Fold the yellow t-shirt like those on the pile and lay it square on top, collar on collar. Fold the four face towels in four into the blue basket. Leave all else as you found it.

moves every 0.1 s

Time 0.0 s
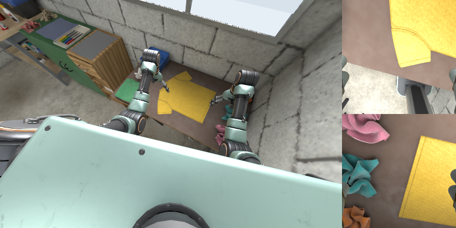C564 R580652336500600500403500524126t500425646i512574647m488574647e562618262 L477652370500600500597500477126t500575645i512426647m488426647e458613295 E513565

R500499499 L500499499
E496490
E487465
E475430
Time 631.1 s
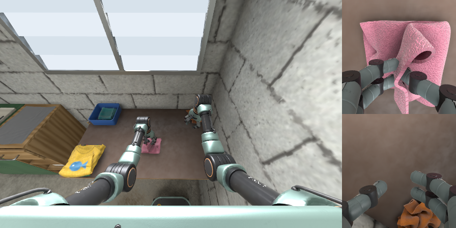C549 R534660363486599504431488571030t500476645i512523646m488523646e546614282 L464696348507599492401508512000t500508642i512492644m488493644e452619275 E500550

L512509498498500500500
L511509497498500500500
L507504499
L503501498499500500500
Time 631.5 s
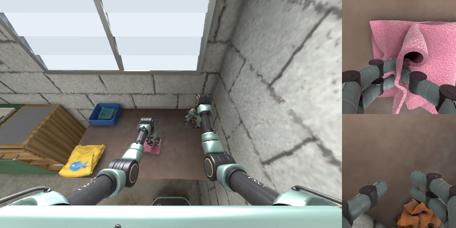C549 R534660363486599504431488571030t500476645i512523646m488523646e546614282 L468700348507599490401508512000t500508642i512492644m488493644e454617278 E500550

L500499499
hold
hold
hold
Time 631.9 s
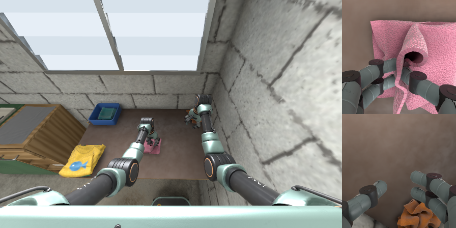C549 R534660363486599504431488571030t500476645i512523646m488523646e547614282 L468700348507599489401508512000t500508642i512492644m488493644e454617279 E500550

L501500499501500499500
L502502498501499498500
L503503498500499498500
L503503498500500498500
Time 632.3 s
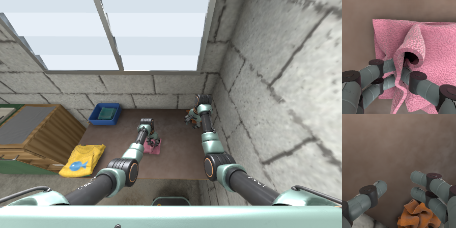C549 R534660363486599504431488571030t500476645i512523646m488523646e546614282 L469701348509599490401510511000t500508642i512492644m488493644e454617278 E500550

hold
L500500498500500499500
L500499499
hold
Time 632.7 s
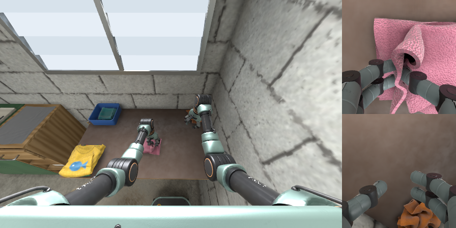C549 R534660363486599504431488571030t500476645i512523646m488523646e546614282 L469701348510599490401512511000t500508642i512492644m488493644e453617279 E500550

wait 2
L499499499t500476486
L498499499t500485492i500511495m500511495
L497499499t500502500i500496500m500496500
L497499499t500515503i500485502m500485502
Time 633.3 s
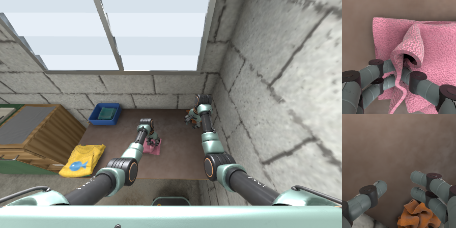C549 R534660363486599504431488571030t500476645i512523646m488523646e546614282 L469701348510599490401512511000t500509643i512492645m488492645e453617279 E500550

L496500499t500518503i500483502m500483502
L496500499t500519503i500485502m500485502
L496499499t500514502i500493501m500493501
L497499499t500503500i500498500m500498500
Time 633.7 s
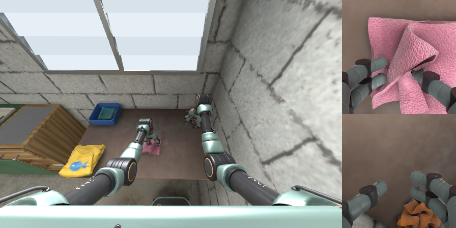C549 R534660363486599504431488571030t500476645i512523646m488523646e546614282 L467702348511599490401512511035t500528646i512476647m488476647e452617279 E500550

Lt500498500
Lt500495498i500503499m500503499
Lt500491498i500506499m500506499
Lt500488497i500509498m500509498
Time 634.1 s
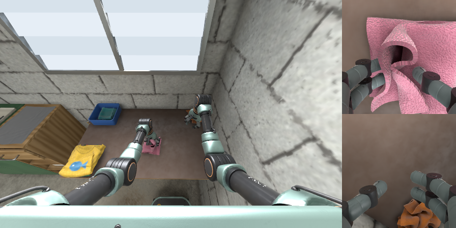C549 R534660363486599504431488571030t500476645i512523646m488523646e546614282 L467702348511599490401512511030t500525645i512478646m488478646e452617279 E500550

Lt500500501i500499501m500499501
Li500496501m500496501
L499499499
hold
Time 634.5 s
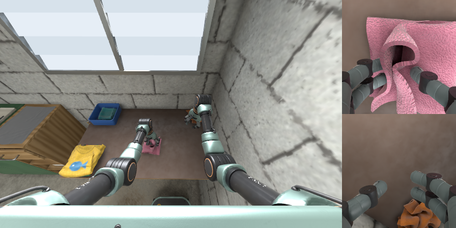C549 R534660363486599504431488571030t500476645i512523646m488523646e546614282 L467702348511599490401512511029t500524645i512477647m488477647e452617279 E500550

hold
Lt500501500
hold
hold
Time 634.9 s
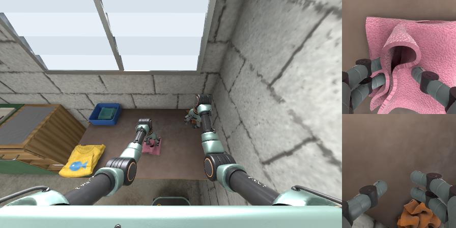C549 R534660363486599504431488571030t500476645i512523646m488523646e546614282 L466702348511599490401512511031t500525646i512476647m488476647e452617279 E500550

hold
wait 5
L504498498
L509498497499500499500
L512498497498500498500
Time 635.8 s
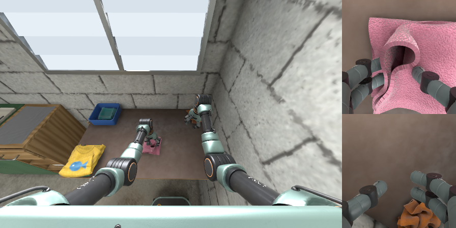C549 R534660363486599504431488571030t500476645i512523646m488523646e547614282 L468702348511599489401512511032t500525646i512476647m488476647e453617279 E500550

L512498498
L512498498499500498500
L512498498499500498500
L511495498499500499500
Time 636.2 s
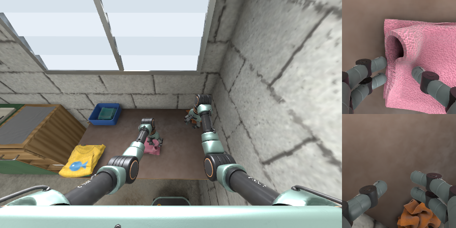C549 R534660363486599504431488571030t500476645i512523646m488523646e546614282 L473701347514598487402515510032t500525646i512476647m488476647e454615281 E500550

L510492498t500502500i500498500m500498500
L505487498499500500500
L498484499498500500500i500498500m500498500
L494482500498500500500
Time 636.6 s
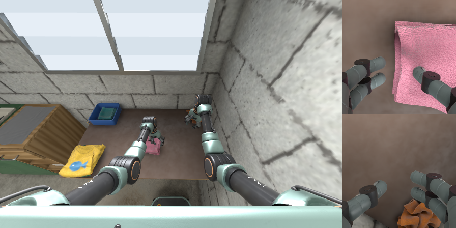C549 R534660363486599504431487571030t500476645i512523646m488523646e546614282 L475696347514598485402515510035t500527646i512475647m488475647e455615280 E500550

L494483500498500500500
L496488500
hold
hold
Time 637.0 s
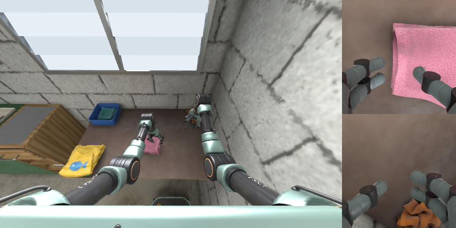C549 R534660363486599504431488571030t500476645i512523646m488523646e547614282 L474692347514598483402516510036t500527646i512474647m488474647e455615280 E500550

hold
L487496499503500499500t500502500i500498500m500498500
L474492500507500498500
L467491500509500498500i500498500m500498500
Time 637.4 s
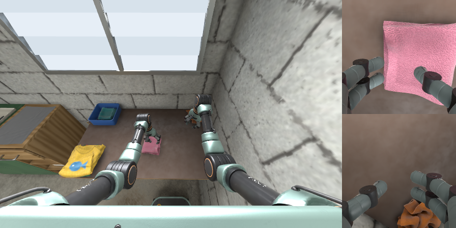C549 R534660363486599504431487571030t500476645i512523646m488523646e546614281 L467691348515598489402516511038t500528646i512473647m488473647e452618276 E500550

L468491501509499497500
L468495501506499495500
L468500502502500494500
L469502502500500493500
